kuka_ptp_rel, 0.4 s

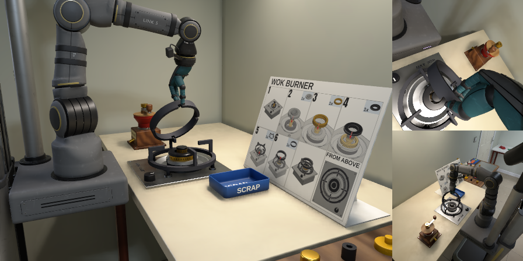R joints 66 -6 61 106 20 83 -112, 374 15 1077, 9 -37 -93, -21 90 -38, 2, tips 14 33 103, 18 48 106, 4 47 106. Torso joints 542. Base. Camera 31 -932 1222, 37 90 -23, 92 -38 -1

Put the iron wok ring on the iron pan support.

PTP_REL {A1 1.14, A2 12.39, A3 -2.94, A4 -0.75, A5 -0.04, A6 0.11, A7 -4.36}
GRIP(0.0)
